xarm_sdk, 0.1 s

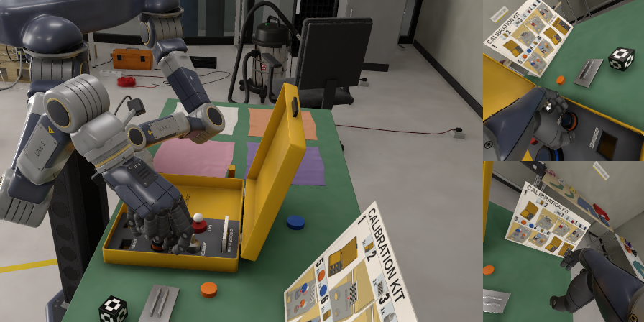R 481 -471 292, 0 0 -100, 100 0 0, 62, tips 15 8 125, 23 85 125, 6 85 125, -10 40 66, -22 39 60. L 326 -230 54, -1 0 -100, -97 25 1, 44, tips 15 -17 124, 24 -77 125, 7 -76 125, -10 -41 65, -21 -39 60. Base. Camera 801 -965 771, -31 81 -50, 92 39 6
right.set_servo_cartesian([480.6, -470.8, 292.4, -180.0, 0.0, 90.0])
right.set_gripper_position(548)
right.move_thumb(15.2, 8.3, 124.6)
right.move_index(23.5, 85.2, 125.4)
right.move_middle(6.3, 85.1, 125.0)
right.move_ring(-9.5, 39.8, 66.4)
right.move_little(-21.7, 38.7, 59.7)
left.set_servo_cartesian([326.4, -229.5, 54.5, 179.6, -0.3, -104.8])
left.set_gripper_position(393)
left.move_thumb(14.7, -17.0, 124.5)
left.move_index(23.9, -76.7, 124.9)
left.move_middle(6.6, -76.1, 125.0)
left.move_ring(-9.8, -40.7, 65.5)
left.move_little(-21.4, -39.1, 59.5)
base.move(0.0, 0.0, 0.0)

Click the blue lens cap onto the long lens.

right.set_servo_cartesian([480.8, -471.0, 292.2, -180.0, 0.0, 90.0])
right.set_gripper_position(549)
right.move_thumb(15.2, 8.6, 124.6)
right.move_index(23.4, 84.6, 125.4)
right.move_middle(6.2, 85.3, 125.0)
right.move_ring(-9.5, 39.8, 66.5)
right.move_little(-21.5, 38.6, 59.6)
left.set_servo_cartesian([326.2, -225.7, 81.8, 179.6, -0.3, -104.8])
left.set_gripper_position(437)
left.move_thumb(14.7, -14.0, 124.5)
left.move_index(23.9, -79.7, 124.9)
left.move_middle(6.6, -80.1, 125.0)
left.move_ring(-9.8, -40.0, 66.0)
left.move_little(-21.2, -39.1, 60.0)
